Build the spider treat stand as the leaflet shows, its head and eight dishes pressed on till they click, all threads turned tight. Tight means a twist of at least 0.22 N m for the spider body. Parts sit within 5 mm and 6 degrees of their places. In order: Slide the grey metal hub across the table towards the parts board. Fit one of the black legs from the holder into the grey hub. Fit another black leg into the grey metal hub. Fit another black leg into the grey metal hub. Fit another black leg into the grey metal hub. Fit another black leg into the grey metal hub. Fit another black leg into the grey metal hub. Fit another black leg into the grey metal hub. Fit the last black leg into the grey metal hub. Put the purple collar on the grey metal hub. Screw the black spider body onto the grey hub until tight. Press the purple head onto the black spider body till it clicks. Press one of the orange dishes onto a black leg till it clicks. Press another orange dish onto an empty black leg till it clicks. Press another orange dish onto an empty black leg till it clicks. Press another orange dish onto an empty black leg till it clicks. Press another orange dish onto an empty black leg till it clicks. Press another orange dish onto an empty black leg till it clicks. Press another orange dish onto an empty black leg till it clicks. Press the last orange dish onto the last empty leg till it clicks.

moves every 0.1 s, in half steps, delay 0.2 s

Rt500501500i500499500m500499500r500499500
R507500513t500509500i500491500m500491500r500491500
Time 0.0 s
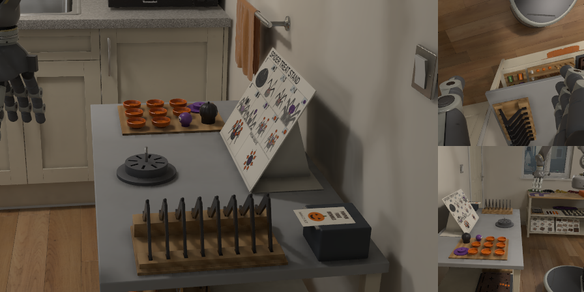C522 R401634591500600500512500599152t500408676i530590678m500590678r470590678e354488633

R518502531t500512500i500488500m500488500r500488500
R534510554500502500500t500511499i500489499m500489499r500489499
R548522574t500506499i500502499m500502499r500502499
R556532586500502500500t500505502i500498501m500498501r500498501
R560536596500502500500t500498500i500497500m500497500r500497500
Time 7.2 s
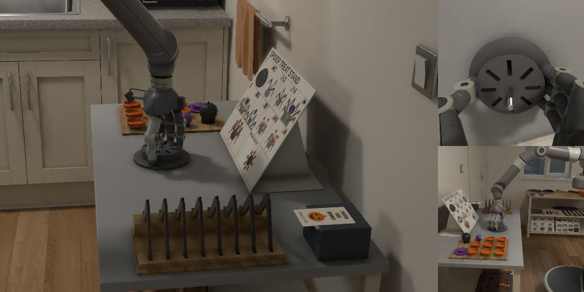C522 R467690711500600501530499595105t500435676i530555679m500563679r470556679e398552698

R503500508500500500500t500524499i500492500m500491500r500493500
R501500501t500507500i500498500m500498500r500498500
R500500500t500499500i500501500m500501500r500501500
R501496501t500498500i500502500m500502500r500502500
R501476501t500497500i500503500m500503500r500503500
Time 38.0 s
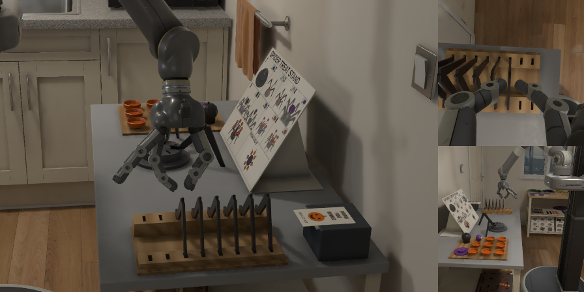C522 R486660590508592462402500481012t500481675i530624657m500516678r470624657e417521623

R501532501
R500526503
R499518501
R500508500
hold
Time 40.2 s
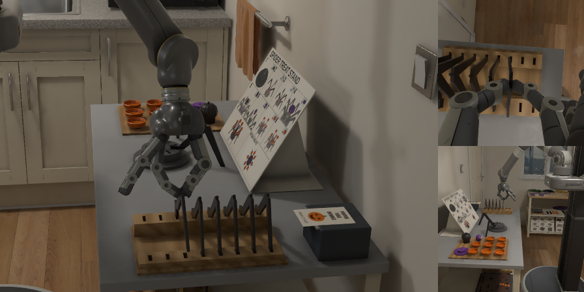C522 R486662591509592462402500478000t500487674i530613666m500509677r470612667e417521623

R418482560500424503500i500492505r500492504e424440496
R422490564499424501500i500492504e423456488
R429498565501424501500r500494503e423472479
R434500567501422501500i500496502r500494503e422482475
R439500566501422501500i500496501e427490475
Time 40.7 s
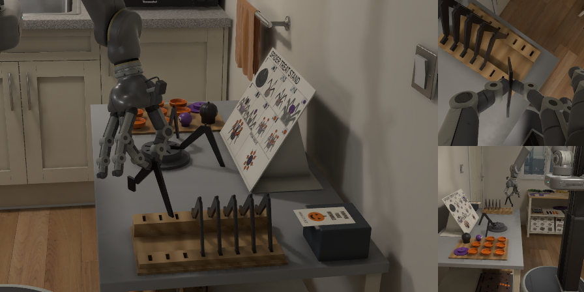C522 R466652606530592473437498423000t500487674i530599674m500509677r470600674e393503621

R443500568501424501500e437492482
R449502568501424499500e452494487
R453504569501422499500e466494492
R456504569501422501500e482496499
R462504572501422501500
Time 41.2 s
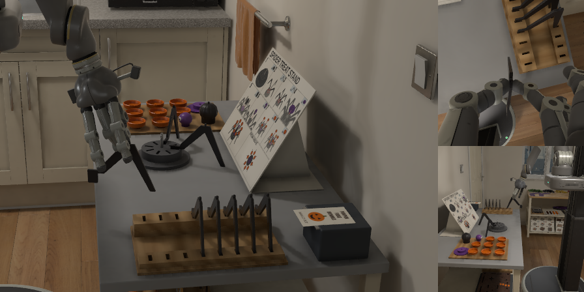C522 R452652623540592496498497400000t500487674i530594676m500509677r470595676e380501617

R468504574500422500500
R471506574500422500500
R475506576500424500500
R479506577500424500500
R482508580501424501500
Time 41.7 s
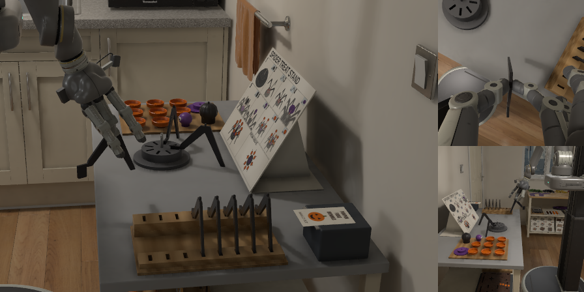C522 R440653646530592525571496430000t500487674i530594676m500509677r470595676e381500619

R486508581501422501500
R490506582500422500500
R493506585500424500500
R499506588500424500500
R501508589500424500500
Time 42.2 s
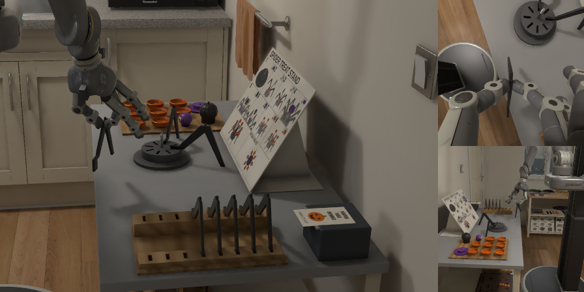C522 R436655666509592538599495489000t500487674i530594676m500509677r470595677e394500625

R505508590500424500500
R508508593500424500500
R513510596500424500500
R516510596500424500500
R519510593500428500500
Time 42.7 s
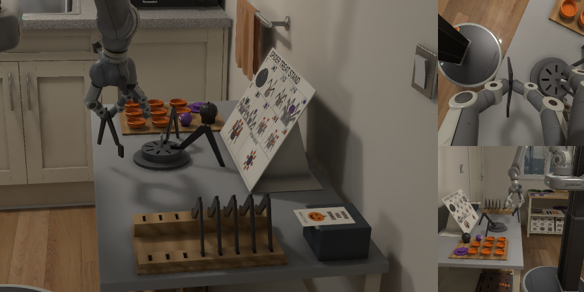C522 R435657690481592535581495558000t500487674i530594676m500509677r470595677e416504641

R523510586501436499500
R521512570501450499500
R517514552500464500500
R509508528499480499500
hold
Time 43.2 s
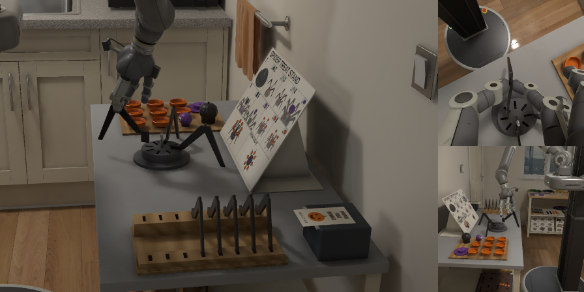C522 R441661715464592516527494596000t500487674i530594676m500509677r470595677e435513665

hold
R500500497
hold
hold
R498506496503502500500
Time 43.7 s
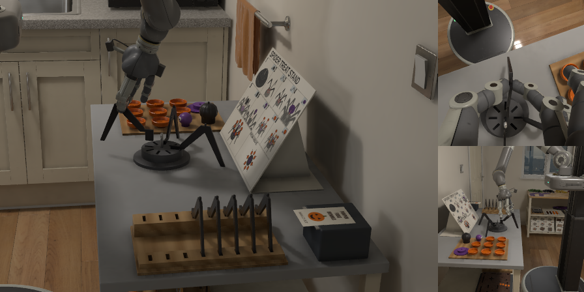C522 R441662717463592513522494597000t500487674i530594676m500509677r470595677e436513667

R497512492
R498512493
R499510499
R500508500
R500508500
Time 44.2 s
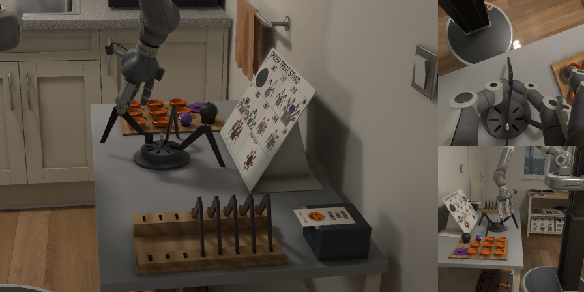C522 R441664716463592515523493597000t500487674i530594676m500509677r470595677e436515665

R500510500
R500512500
R500508500
hold
hold
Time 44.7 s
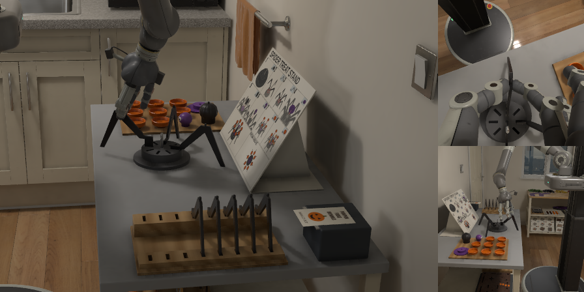C522 R441667716463592515523493597000t500487674i530594676m500509677r470595677e438517666

R500512500t500520490m500470483
R500524500t500507497m500489495
R500520500t500499500m500501500
R500510500t500498500m500502500
R500500500t500497500m500502500
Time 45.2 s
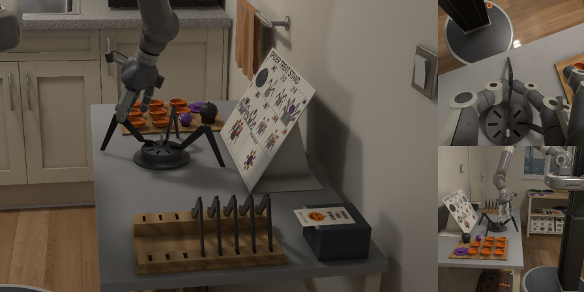C522 R441670716463592515523493597000t500487675i530594676m500510677r470595677e440520666

R500492500
R500474497500502500500t500498500i500504498m500503500r500504498
R503460491500508500500
R512466467500530500500i500514493m500503500r500516491
R521480443499552501500t500499501i500521488r500519489
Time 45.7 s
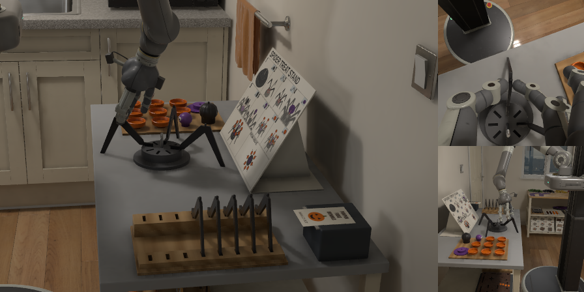C522 R441667716464592515524493597007t500483675i530596675m500514678r470596676e437516665

R528488427499566501500t500498501r500518488
R529492423499572501500i500513491m500501501r500514490
R529492423501574501500i500509493r500509492
R528494424501574501500i500507494m500501500r500506495
R529494423500574500500i500505496r500502498
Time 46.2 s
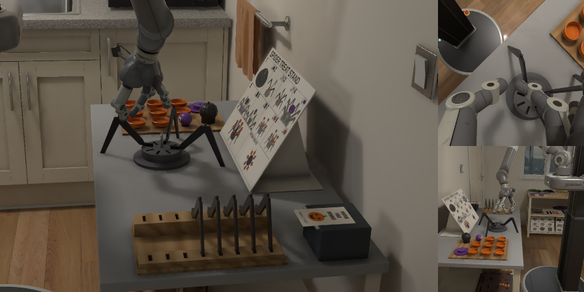C522 R447662701474592529566495575011t500482676i530617663m500516678r470618663e429512651

R529494426500572500500
R529496426500572500500r500505496
R528496424499572501500
R528496424500574503500r500502498
R530496429500574500500
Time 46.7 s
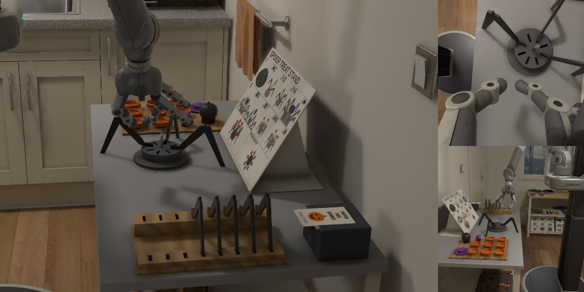C522 R457661679501592539600496507013t500481676i530625657m500517678r470623658e415508633

R530496429500572500500
R530496429500572500500
R530496429500572500500
R530496429500572500500
R531498430500572500500
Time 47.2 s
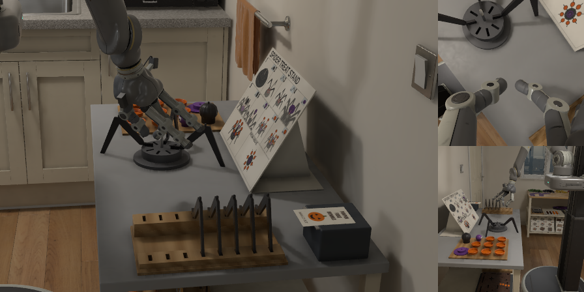C522 R465660660523592531584498446013t500481676i530625657m500517678r470624657e407507627

R531498430499574499500
R531498430499574499500
R532496431500572500500
R535498431500572500500
R535498431499572499500
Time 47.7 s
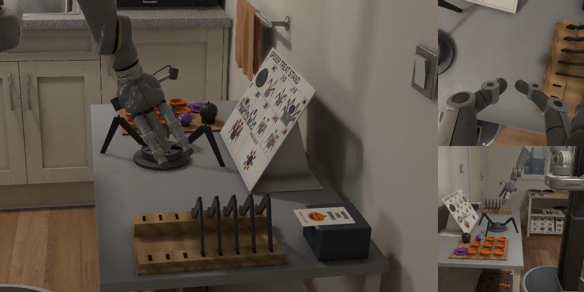C522 R473659640537592510529499404013t500481676i530625657m500517678r470624657e405507625

R534498430499572499500
R532498434499570501500
R526498453499552501500
R521496473497532500500
R512498476497524500500
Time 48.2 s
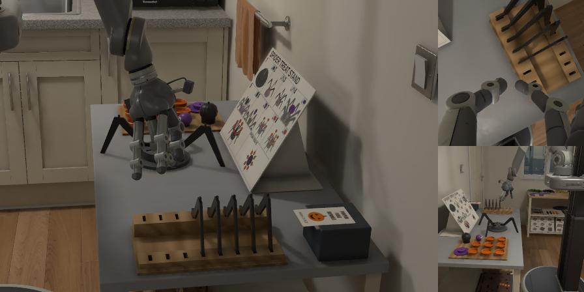C522 R483659618534592484457500410013t500481676i530625657m500517678r470624657e417506638

R511500477497522500500
R514500480499522501500
R515498478500524500500
R522498466499536499500e498518470
R523502444500552500500e493530441
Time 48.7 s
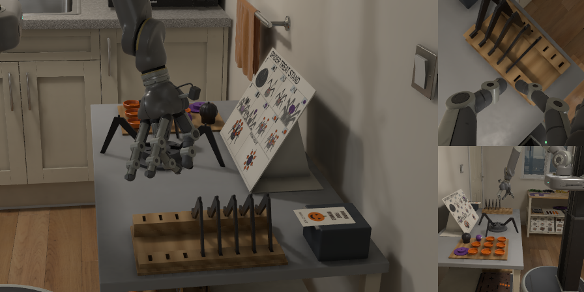C522 R486659612530592476438499421013t500481676i530625657m500517678r470624657e424507649

R528502439500560500500e505538455
R531502441500562500500
R530504448500556500500
R523506456499544499500
R514508471499530499500
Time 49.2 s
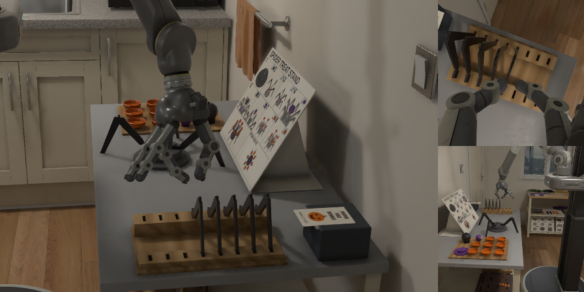C522 R493659597514592464407500464013t500481676i530625657m500517678r470624657e426518638

R507504490
R501500499
hold
R499500499500500500500
R500500500
